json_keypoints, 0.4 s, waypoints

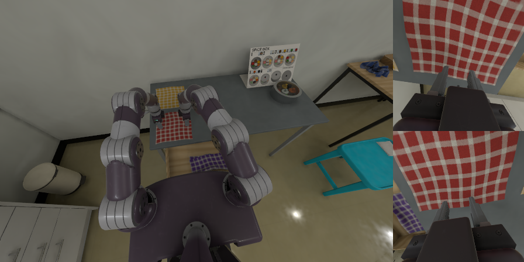R 557 -36 845, 1 1 -100, 100 0 1, 49. L 565 143 845, -1 0 -100, -100 0 1, 47. Base. Head -10 58. Camera 12 -11 1586, 52 -9 -85, -17 -99 0
{"right": {"points": [555.8, -37.2, 965.3, 522.5, -36.4, 845.0, 591.2, -36.3, 845.6]}, "left": {"points": [565.9, 143.2, 964.9, 531.8, 143.1, 845.0, 598.7, 143.1, 844.7]}, "base": [0.0, 0.0, 0.000], "head": [-0.173, 1.012]}

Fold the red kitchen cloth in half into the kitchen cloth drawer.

{"right": {"points": [556.6, -34.8, 932.9, 523.2, -34.3, 812.7, 591.9, -33.7, 813.2]}, "left": {"points": [566.2, 147.0, 932.1, 533.0, 146.8, 812.0, 599.8, 146.9, 812.1]}}
